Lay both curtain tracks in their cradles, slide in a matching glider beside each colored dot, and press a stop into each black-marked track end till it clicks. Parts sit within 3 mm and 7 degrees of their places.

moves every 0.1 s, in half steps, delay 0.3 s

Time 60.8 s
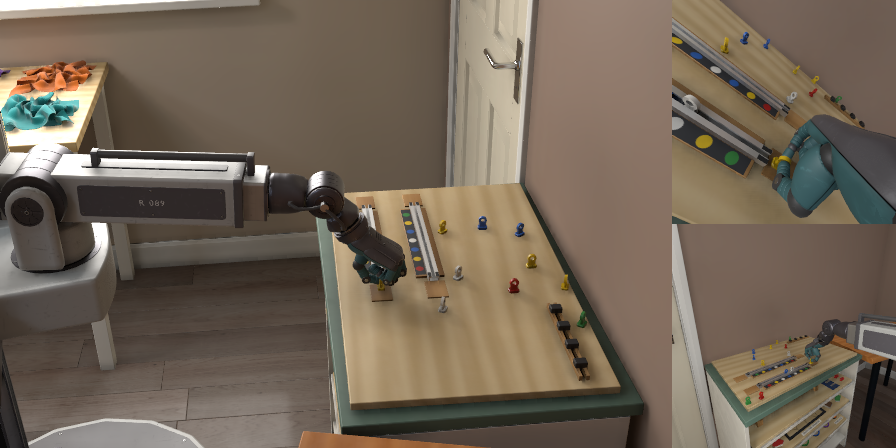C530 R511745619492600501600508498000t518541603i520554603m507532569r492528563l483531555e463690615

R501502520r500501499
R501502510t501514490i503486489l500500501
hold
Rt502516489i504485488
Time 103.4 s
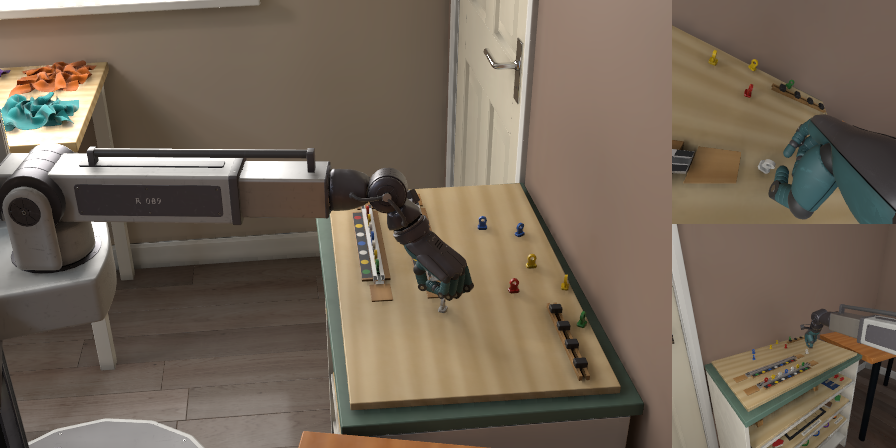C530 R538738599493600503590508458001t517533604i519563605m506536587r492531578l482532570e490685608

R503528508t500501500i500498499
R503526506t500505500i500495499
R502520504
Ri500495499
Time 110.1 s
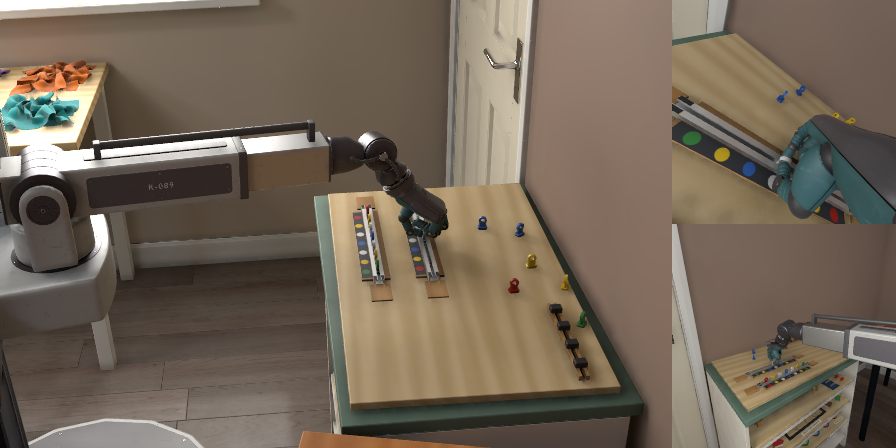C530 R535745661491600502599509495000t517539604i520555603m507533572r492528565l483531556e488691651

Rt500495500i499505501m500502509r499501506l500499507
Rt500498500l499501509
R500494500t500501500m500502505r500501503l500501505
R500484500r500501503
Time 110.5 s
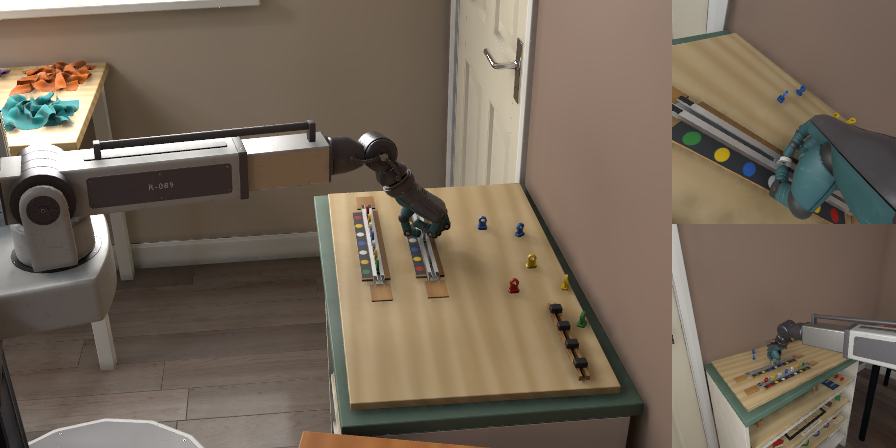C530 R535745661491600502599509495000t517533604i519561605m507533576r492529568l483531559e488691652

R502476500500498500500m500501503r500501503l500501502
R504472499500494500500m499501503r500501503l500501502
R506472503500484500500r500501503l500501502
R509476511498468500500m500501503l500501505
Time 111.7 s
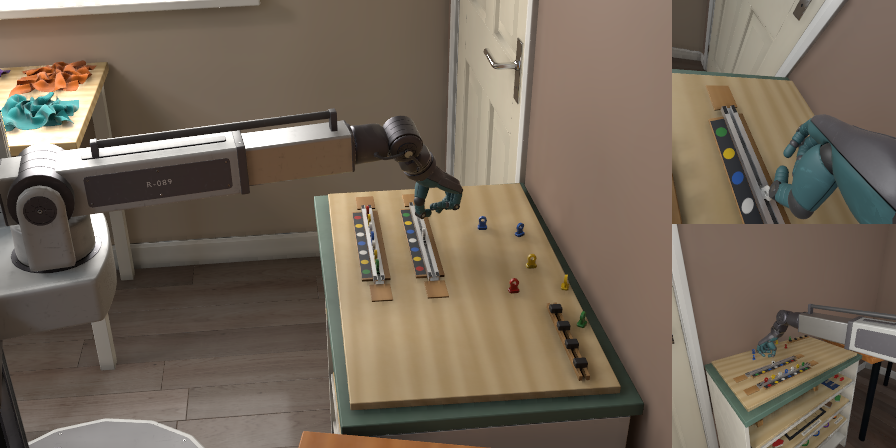C530 R541736668493600495578509562001t517534604i519563605m507536586r492531578l482532570e499683646

R521508522500436500500
R516510518500444500500
R514510514502458500500
R509508509502472502500
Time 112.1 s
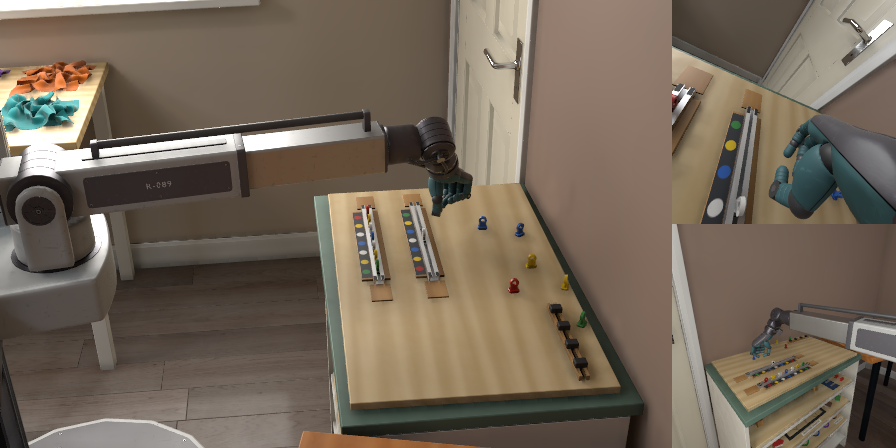C530 R546737674497600492535508593001t517534604i519563605m506536587r492531578l482532570e514683646

R504506503500486502500
R502502500500496500500
hold
hold
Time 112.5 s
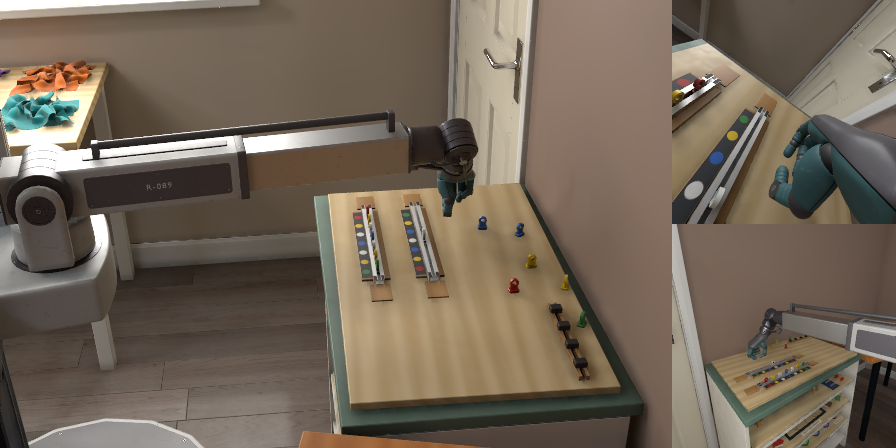C530 R548739677499600492507508599001t517534604i519563605m506536587r492531578l482532570e525685648

hold
B504498500
B515493500
B529488500
B538484500
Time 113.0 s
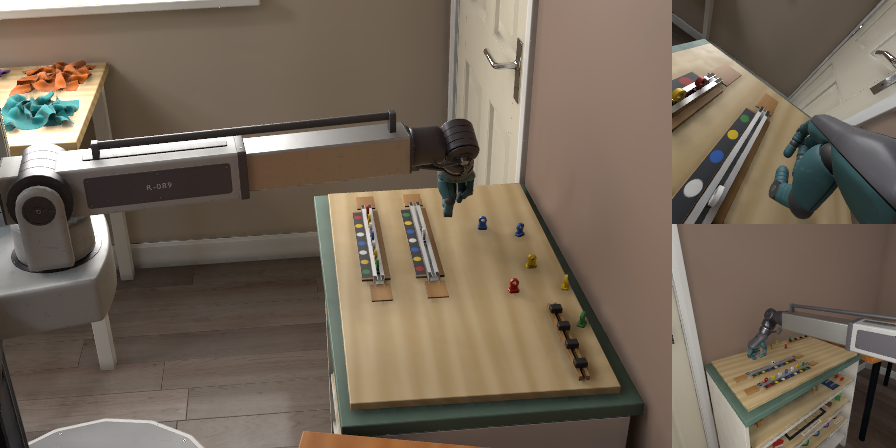C530 R548739677500600492507508599001t517534604i519563605m506536587r492531578l482532570e526685648

B539484500
B531487500
B516493500
hold
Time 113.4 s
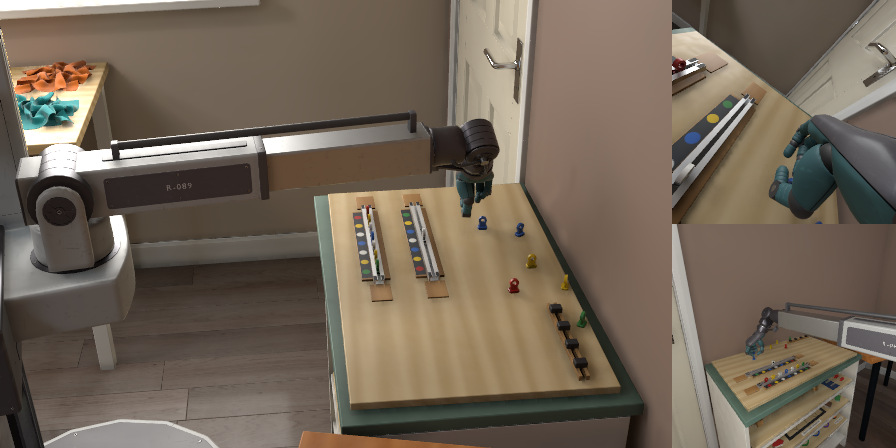C530 R560739675500600492507508599001t517534604i519563605m506536587r492531578l482532570e538686647

hold
hold
hold
hold
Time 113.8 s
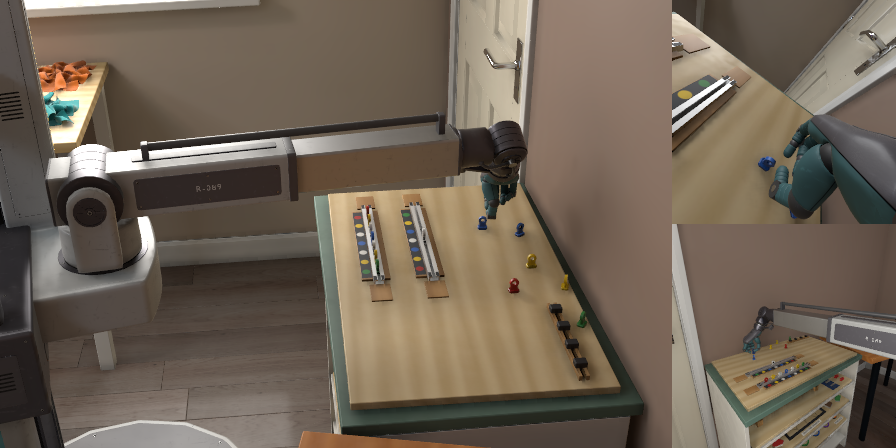C530 R570739674499600493507507599001t517534604i519563605m506536587r492531578l482532570e547685646

hold
hold
hold
hold
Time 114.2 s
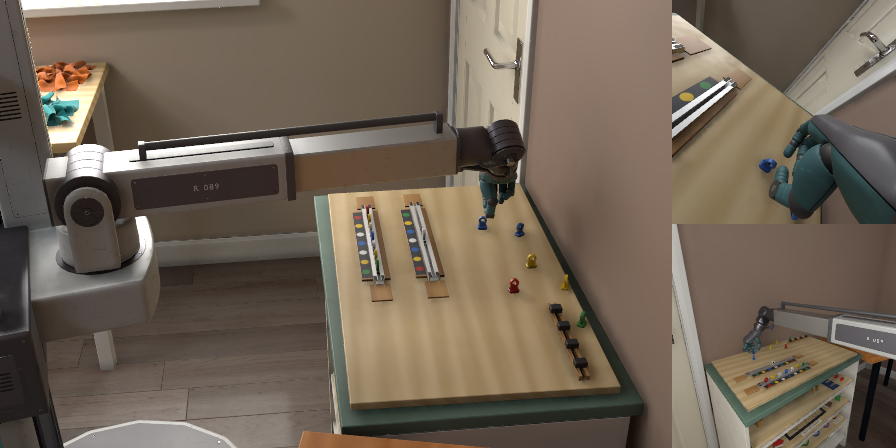C530 R569739674500600492507508599001t517534604i519563605m506536587r492531578l482532570e547685646

hold
R498504500500504500500
R496510499500508500500
R494520499500512500500
R494528499500512500500t500502500i500498500
R496526501500508500500t500505500i500495499
R500520500
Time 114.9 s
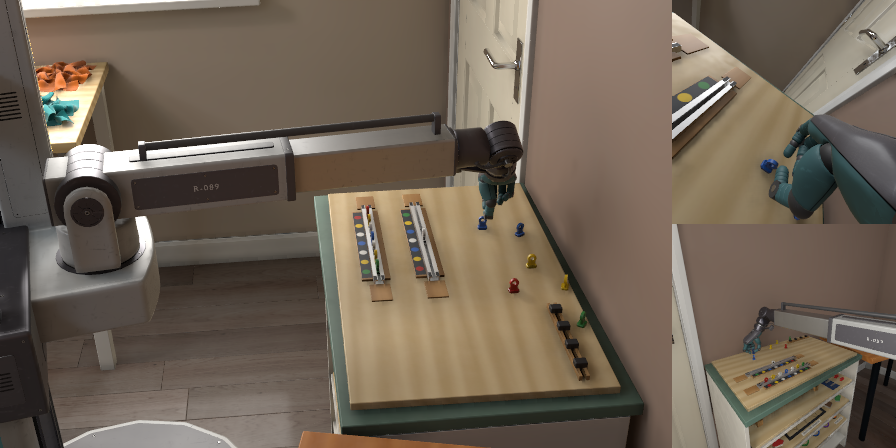C530 R569740674499600492510508599001t517534604i519563605m506536587r492531578l482532570e546686646

Ri501495499
R500502500i501495499
Rt501501500i501495499
Rt500502500
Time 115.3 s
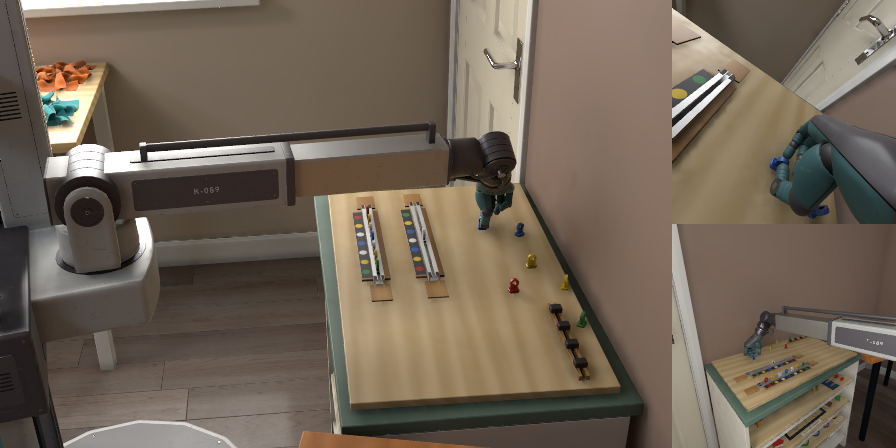C530 R568745674499600492516508598000t517537604i519559604m507536587r492531578l482532570e543691646

Rt501504497i501495497
Rt502516487i503485487m500499497r500499497l501500498
Rt505525477i506478477m500498496r500499496l502499496
Rt505528474i507476473m500498496r500499496
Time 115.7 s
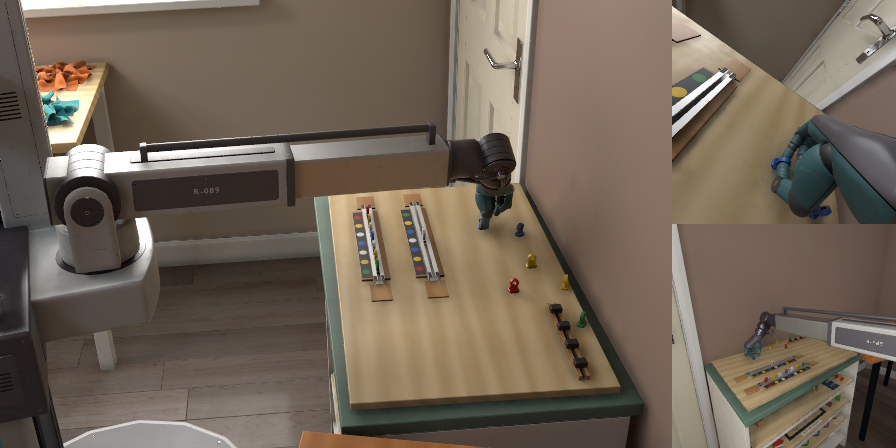C530 R568746674499600492516508598000t517539605i520554604m506536587r492531578l482532570e543691646

Rt504526477i506477476m500498496r500499496l502499496
R500490498t504523481i505479480m500498496r500499496l501499496
R500476498t503519486i504482485m500499496r500499496l501499496
R496462502500504500500t502515489i503485488m500499496r500499496l501499496
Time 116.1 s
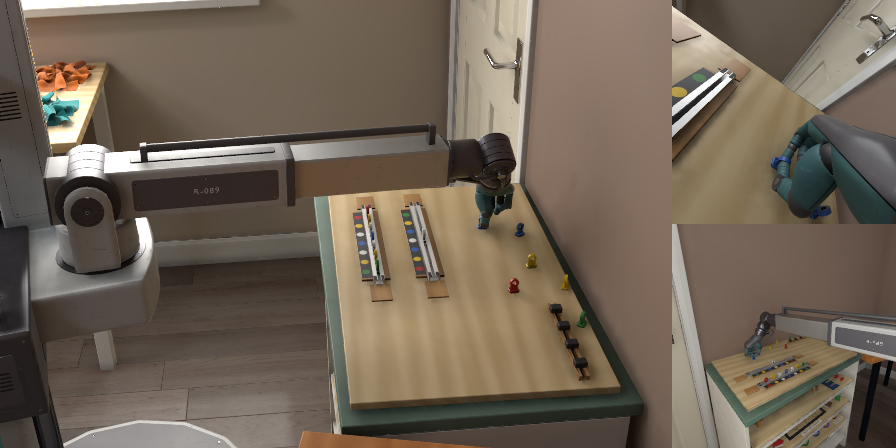C530 R568746674499600492516508598000t518540603i520553603m507535583r492530575l483531567e543691646

R491454507500512500500i503486488m500499496r500499496l501500496
R480456519500526500500m500499496r500499496
R467466528502540500500t502515490m500499496r500499496
R456478536502552500500t503516489i504484487m500499496r500500496l500501499
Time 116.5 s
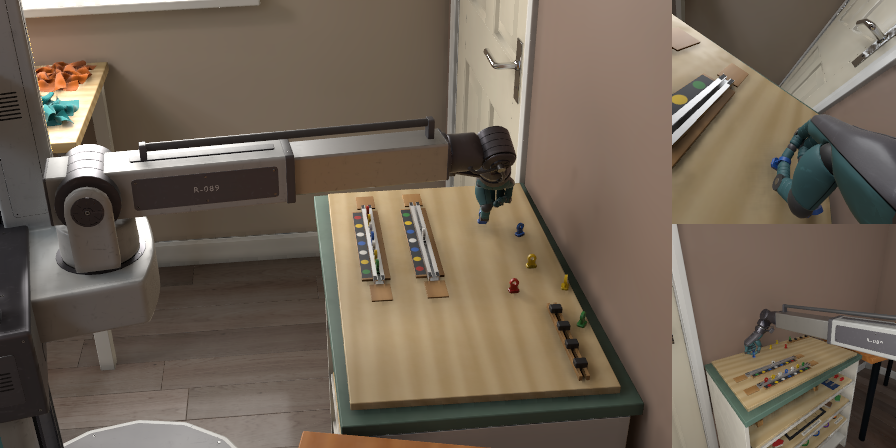C530 R567741675499600492517508598000t517540604i520553603m507533578r492529571l484530561e542687646

R449486541500558500500t503519486i504482484m500500497l500501499
R447494543500560500500t504522482i505480480m500501498r500500497l500501499
R449498543502560500500t504524479i506478477m500501498r500500497
R449500543502562500500t505527476i507477474
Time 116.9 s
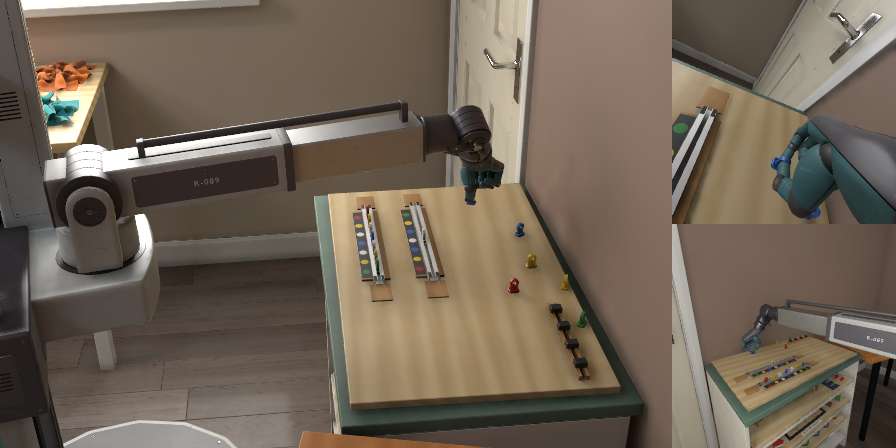C530 R560733681497600493545507589000t517540604i520553603m507532573r492528567l484530558e529681651

R447502543500562502500t505529473i507475471r500501498
R449502545500560502500
R449506543500560500500
R451514541500558500500t506528472i508474470
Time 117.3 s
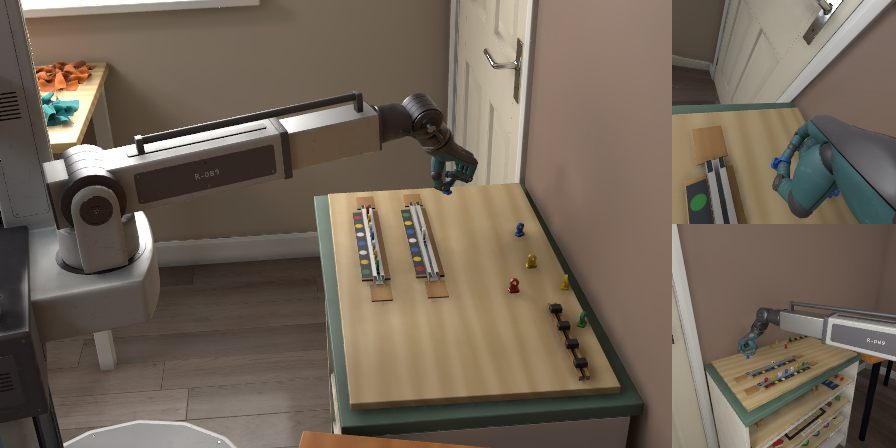C530 R549732690494600496580507559000t517540604i520553603m507532570r492528564l483531556e508680664

R458522536500552500500
R471532526500538500500
R484538514502522500500
R493536505500510502500
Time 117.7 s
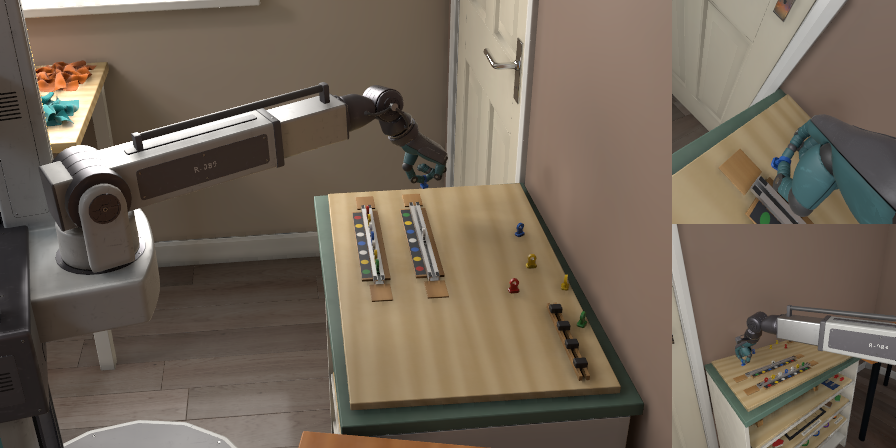C530 R537734700493600498598507518000t517541604i520554603m507533570r492529564l483531556e493682679

R498526500t505527474i507475472m500500499
R502514500t504524479i506477476m500499498r499500498l500500499
Rt504520483i505480481m500499497r499499497l500500498
Rt503516487i504483485
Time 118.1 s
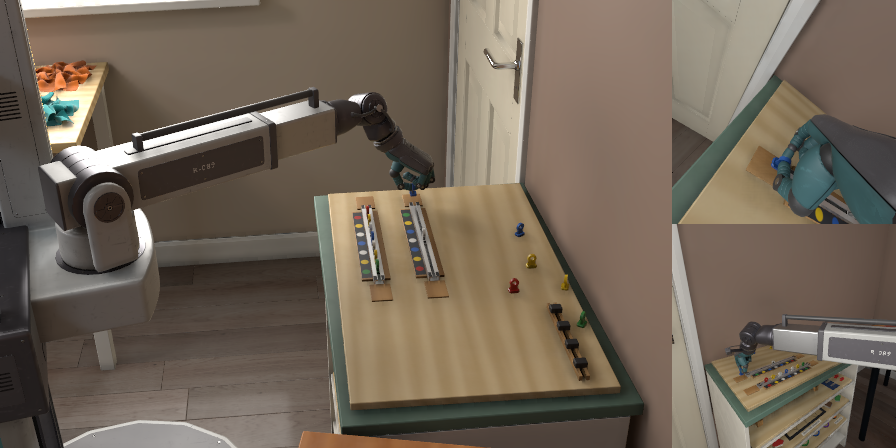C530 R532741704493600500600507498000t517541604i520554603m507533570r492529564l483531556e488688687

Rt502514490i503485488m501500500
Rt502514490m500501501r500501500l501500501
hold
hold
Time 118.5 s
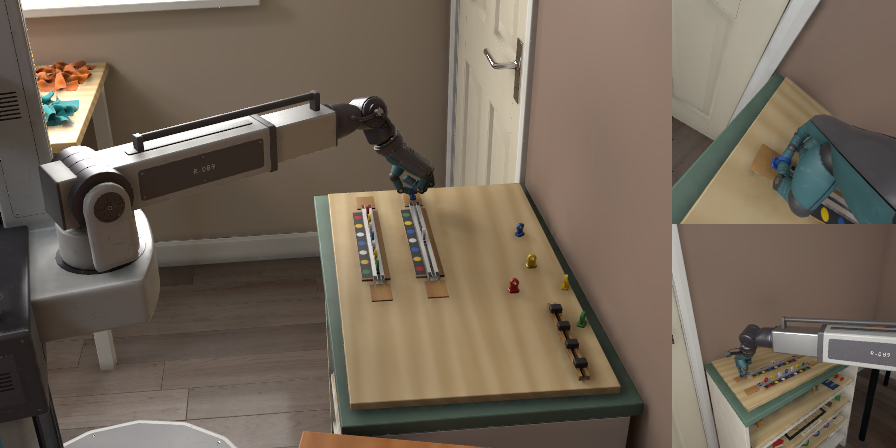C530 R532743704492600500600508498000t517541604i520554603m507532568r492528562l483531555e488689687

hold
R501504494500502500500
R502508488m500500501l500500502
R504508481500502500500
R503506477
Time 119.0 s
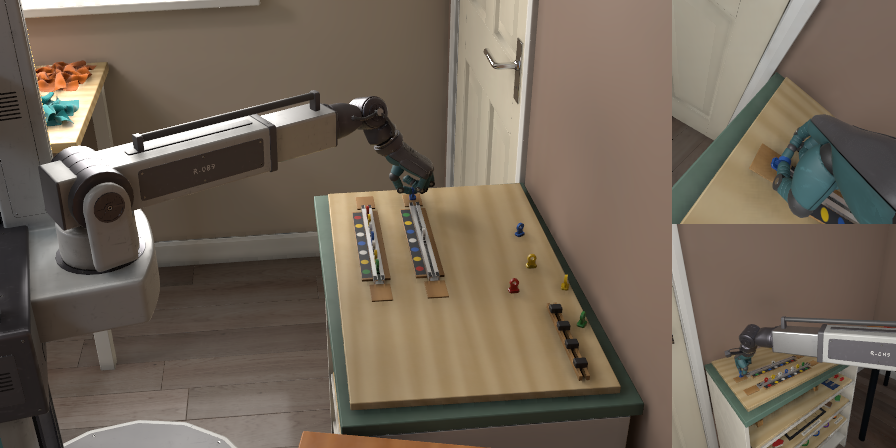C530 R532743704492600500600508498000t517540604i520554603m507532569r492529563l483531555e488689687

R504502469
R504502465t503515489i504484486l501500501
R502502469
R503500477
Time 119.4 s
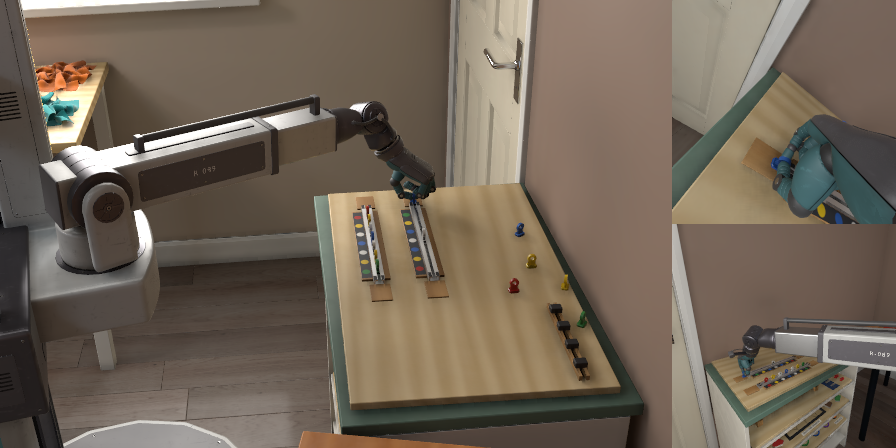C530 R532745700493600500600507497000t517540604i520554603m507532570r492529563l483531556e488691684

R502500488
Rt502514490i503485488
R502500498
hold
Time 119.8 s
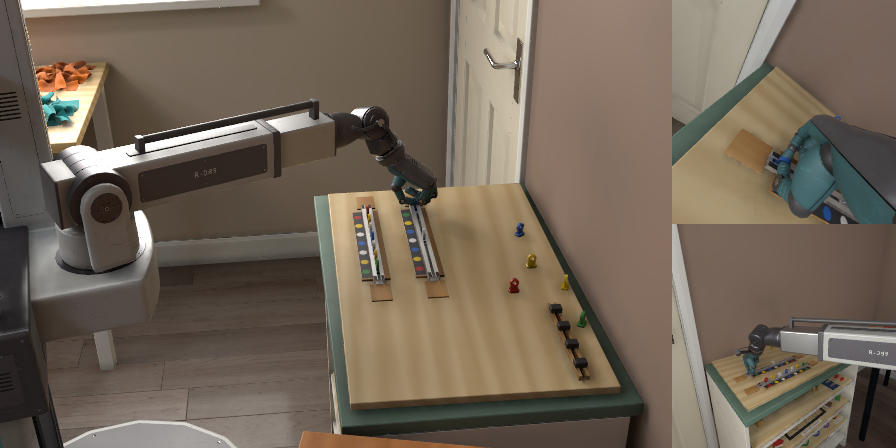C530 R533745694492600500600508497000t517540604i520553603m507532570r492529563l483531556e488691679

hold
hold
R501500492
R502500482500502500500
R504502465
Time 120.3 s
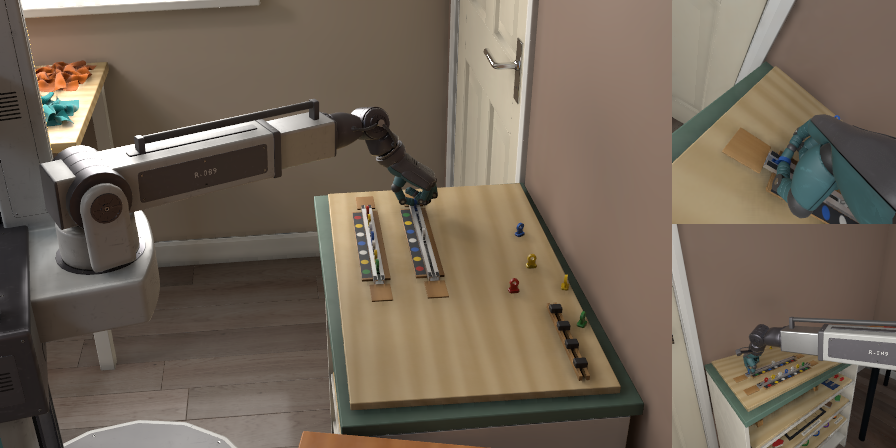C530 R533745694492600500600508497000t518540604i520553603m507532570r492529563l483531556e488691678

R504502451
R504502437500502500500t502516489i503484486
R505502429t503519486i504482483
R506502433t503522483i505480480
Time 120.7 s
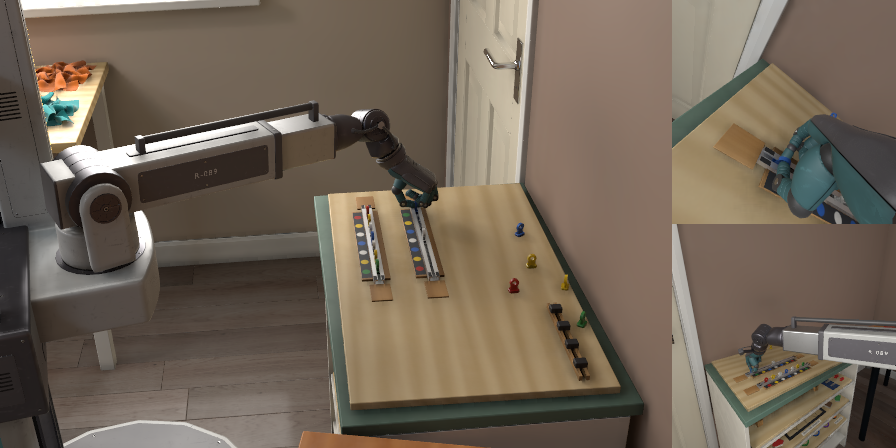C530 R533745690493600500600507496000t518540604i520553603m507532570r492529563l483531556e488691675

R505502443500502500500t504524480i506478477
R503502461t505527477i507477474
R503502475t505529473i507475470
hold
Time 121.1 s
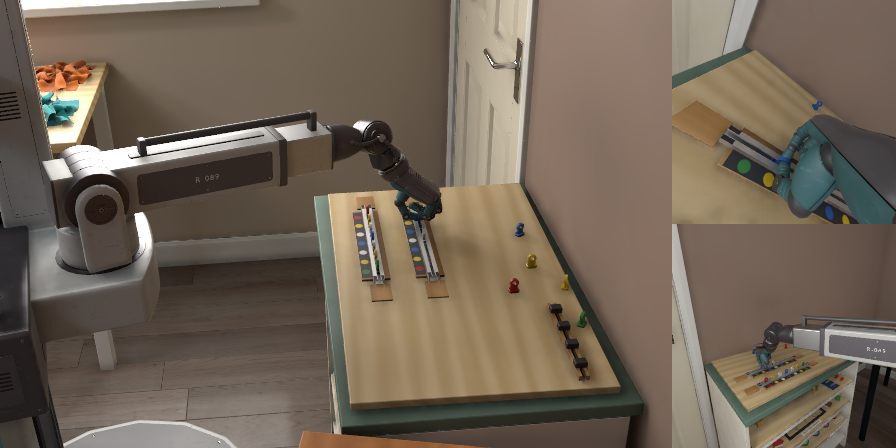C530 R534745676493600500600507495000t518540604i520553603m507532570r492529563l483531556e487691663

R501502496
hold
hold
Rt504523481i505478479
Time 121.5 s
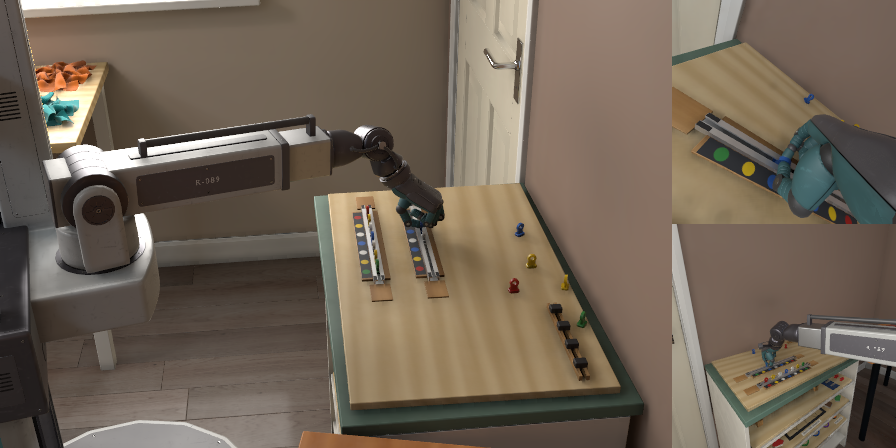C530 R534745670493600500600507494000t517540604i520554603m507532570r492529563l483531556e487691658

Rt501509495i501491494r500500499
Rt500499500i500501500r500500501l499500500
Rr499500500l499500500
Rt500499500r500500499l501500500
Rt500499500i499501500r500500499l501500500
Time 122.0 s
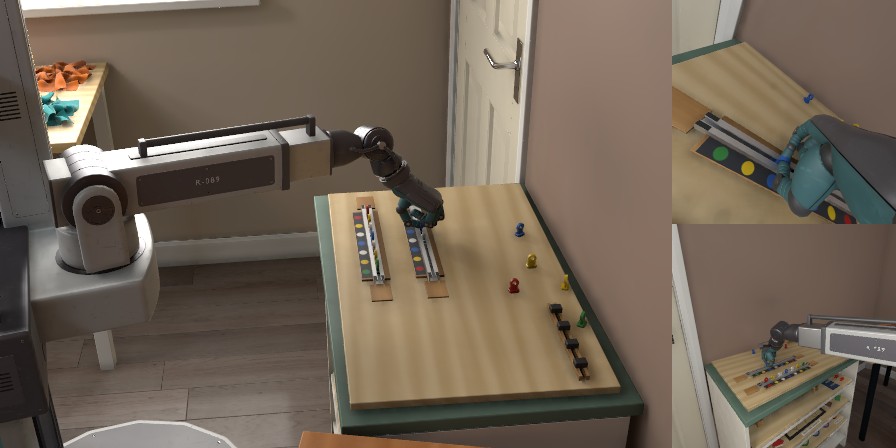C530 R534745670493600500600507494000t518541604i521554603m507532570r492529563l483531556e487691658

Rt500497500i499503501
Rt499492500i498509502m500501505r500500503l500500502
R502500500t500493500m500501507r500499506l500500508
Rt500496500i499504501m500500509r499501509l500501511
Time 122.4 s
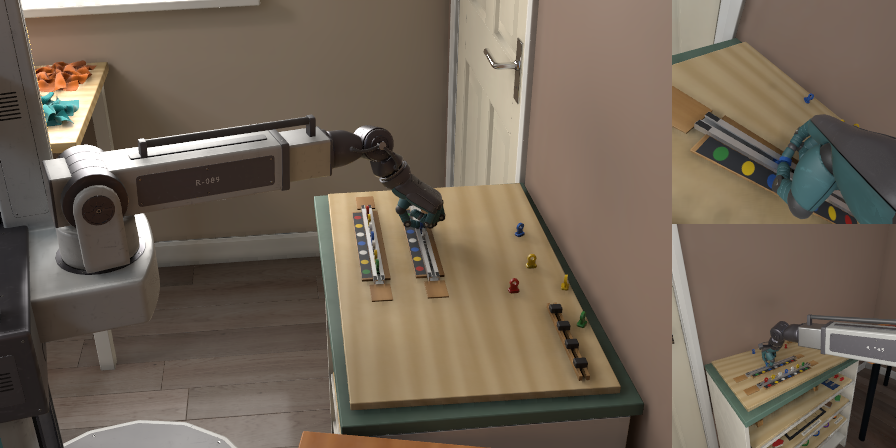C530 R534745670493600500600507494000t517539604i520555603m507532570r492529564l483531556e487691658

R502498500t501500500m500502509l500500505
R502488500i500499499l500500505
R502476498m499503505r500501503l500500505
R505468495498496500500m499501503r500501503l500501506
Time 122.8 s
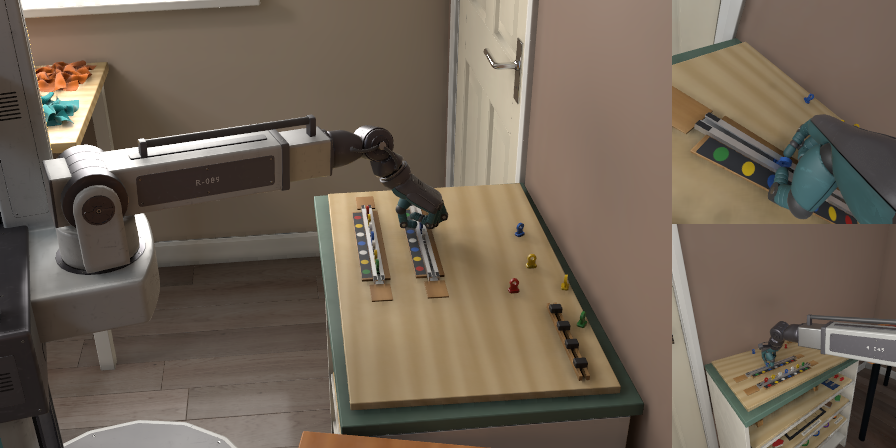C530 R534745670493600500600507494001t517532604i518563605m507533578r492529572l482531564e487691658

R513466490496490501500m500501503r500501503l500501502
R532470480494476499500r500501502l500501502
R549478470492460497500m500501502
R562488462490450497500
